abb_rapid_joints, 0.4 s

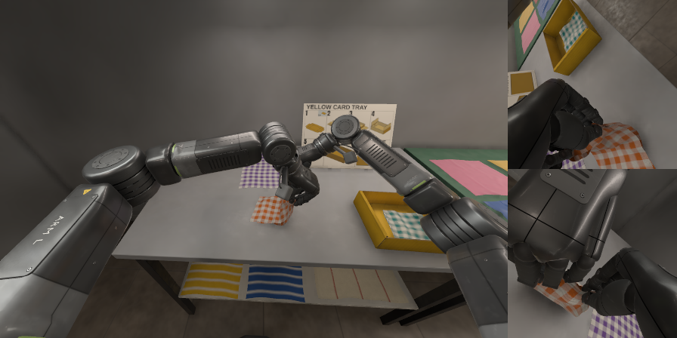R joints 79 33 -60 74 109 -79 -54, 545 -103 972, 0 16 -99, -1 99 16, 0, tips 16 41 125, 21 53 127, 2 48 124, -12 47 121, -28 49 109. L joints 95 10 -83 90 86 -67 -14, 457 -106 970, 21 15 -97, -1 99 15, 0, tips 14 -39 125, 21 -51 126, 4 -49 127, -12 -47 122, -27 -49 110. Torso joints 254. Base. Head 2 34. Camera 120 2 1355, 78 3 -62, 4 -100 0
T_ROB_R: MoveAbsJ [79.4,33.0,-60.1,73.9,108.7,-79.0,-54.1], vmax, fine, tool0;
T_ROB_R: g_MoveTo 0.0;
T_ROB_R: Set_thumb [15.8,40.8,125.0];
T_ROB_R: Set_index [21.3,53.4,126.5];
T_ROB_R: Set_middle [2.3,47.8,124.3];
T_ROB_R: Set_ring [-12.3,47.1,121.4];
T_ROB_R: Set_little [-27.7,48.6,109.3];
T_ROB_L: MoveAbsJ [95.5,10.0,-83.1,90.0,85.9,-67.3,-13.5], vmax, fine, tool0;
T_ROB_L: g_MoveTo 0.0;
T_ROB_L: Set_thumb [13.7,-39.2,124.6];
T_ROB_L: Set_index [21.3,-51.0,125.5];
T_ROB_L: Set_middle [4.4,-49.5,126.7];
T_ROB_L: Set_ring [-12.2,-46.8,122.0];
T_ROB_L: Set_little [-27.2,-48.7,109.5];
Set_torso [254.2];
Set_base [0.0,0.0,0.0];
Set_head [2.1,34.1];

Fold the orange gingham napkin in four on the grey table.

T_ROB_R: MoveAbsJ [78.7,34.9,-60.6,73.7,107.4,-80.5,-55.9], vmax, fine, tool0;
T_ROB_R: Set_thumb [20.3,79.2,103.7];
T_ROB_R: Set_index [18.7,27.2,114.2];
T_ROB_R: Set_middle [4.6,40.0,119.8];
T_ROB_R: Set_ring [-12.3,47.2,121.4];
T_ROB_R: Set_little [-27.7,48.5,109.3];
T_ROB_L: MoveAbsJ [93.1,7.7,-83.6,88.2,83.4,-64.0,-12.8], vmax, fine, tool0;
T_ROB_L: Set_thumb [20.0,-77.7,103.4];
T_ROB_L: Set_index [18.6,-31.2,115.7];
T_ROB_L: Set_middle [5.1,-36.2,119.5];
T_ROB_L: Set_ring [-12.2,-47.5,121.2];
T_ROB_L: Set_little [-27.3,-48.6,109.5];
Set_base [0.0,-0.2,0.0];
Set_head [1.9,34.1];
